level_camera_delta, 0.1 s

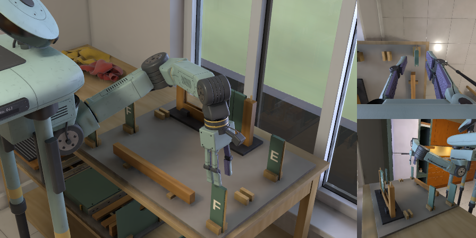R 126 819 1060, 12 99 -12, -71 0 -70, 45. Base. Camera 1036, 1 52 85, 100 -1 0

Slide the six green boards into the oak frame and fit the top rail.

R500506500499500500500 B500500500
